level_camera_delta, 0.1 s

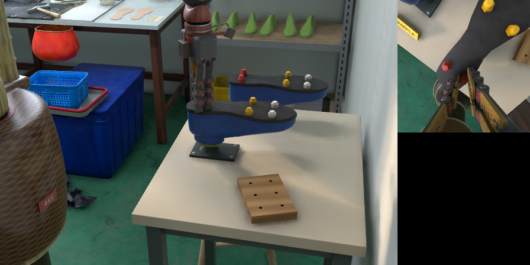R -10 542 1157, 0 100 1, 48 0 -88, 16. Camera 697, -1 48 88, 100 3 0

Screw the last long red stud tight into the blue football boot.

R500500500500500500515
